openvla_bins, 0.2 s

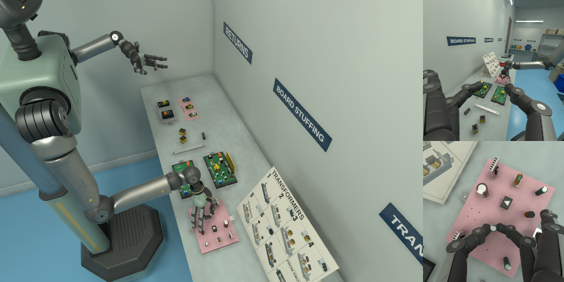R -7 328 1166, 32 81 49, -64 56 -52, 7, tips 0 -13 145, 23 87 141, 0 12 147, -23 85 142. L -313 -358 1311, 62 63 -47, -78 46 -42, 39, tips 0 29 145, 23 -99 132, 0 -28 146, -23 -99 132. Base. Camera 1125, 0 -68 -73

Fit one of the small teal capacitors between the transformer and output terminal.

124 113 120 128 113 112 0 128 128 128 128 127 129 128 128 128 128 125 129 128 128 128 128 128 128 80 128 128 128 128 128 128 128 128 128 128 128 128 128 128 128
